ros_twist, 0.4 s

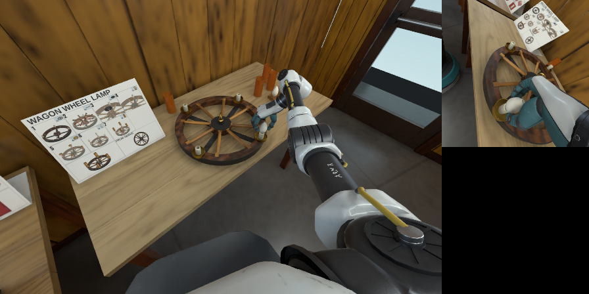R 550 -408 911, -3 -1 -100, 36 93 -1, 37, tips 15 21 124, 24 72 125, 6 73 126, -10 40 66, -22 39 59. Base. Camera 69 -31 1503, 58 -21 -78, -34 -94 0

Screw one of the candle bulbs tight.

twist: {linear: {x: 0.000, y: 0.001, z: -0.001}, angular: {x: -0.01, y: 0.01, z: -0.05}}
gripper: {position: 0.031}
thumb: {thumb_x: 0.000, thumb_y: 0.011, thumb_z: 0.000}
index: {index_x: -0.002, index_y: -0.013, index_z: 0.000}
middle: {middle_x: 0.000, middle_y: -0.015, middle_z: -0.002}
ring: {ring_x: 0.000, ring_y: 0.000, ring_z: 0.000}
little: {little_x: 0.000, little_y: 0.000, little_z: 0.000}
cmd_vel: {linear: {x: 0.000, y: 0.000}, angular: {z: 0.000}}
